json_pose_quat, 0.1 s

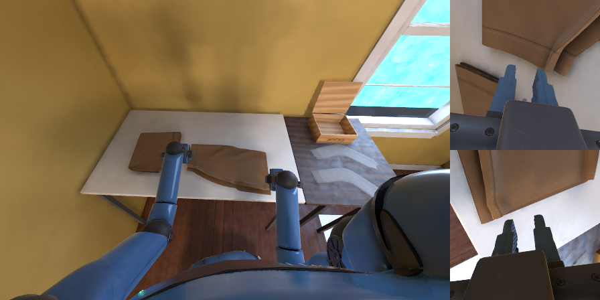R 438 -321 108, 47 -13 -87, 84 -23 49, 24. L 666 70 109, 47 -13 -87, -84 22 -49, 25. Base. Head -12 52. Camera 104 -16 846, 60 -13 -79, -21 -98 0
{"right": {"position": [0.438, -0.321, 0.108], "rotation": [0.199, 0.768, 0.590, 0.153], "gripper": 0.024}, "left": {"position": [0.666, 0.070, 0.109], "rotation": [0.151, -0.589, 0.768, -0.202], "gripper": 0.025}, "base": [0.000, 0.000, 0.000], "head": [-0.211, 0.909]}

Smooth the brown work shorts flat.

{"right": {"position": [0.461, -0.325, 0.092], "rotation": [0.205, 0.766, 0.588, 0.158], "gripper": 0.015}, "left": {"position": [0.685, 0.064, 0.095], "rotation": [0.157, -0.587, 0.766, -0.209], "gripper": 0.014}}
